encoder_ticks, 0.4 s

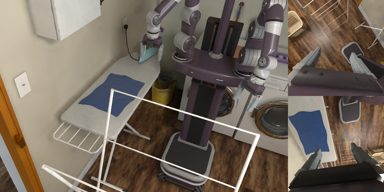R joints 36 -3 -5 136 0 52 -36, 252 -328 1232, 0 0 -100, 0 100 0, 94. L joints 14 0 12 134 34 26 91, 362 210 1170, 27 -18 -95, -70 -71 -7, 94. Torso joints 852. Camera 1424 83 1945, -73 -27 -63, -39 92 5
2458,2010,1995,3599,2048,2637,1638,94,2210,2044,2179,3570,2430,2341,3083,94,852

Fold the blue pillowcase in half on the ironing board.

2459,2008,1990,3595,2048,2648,1637,94,2210,2040,2173,3567,2415,2352,3100,94,808
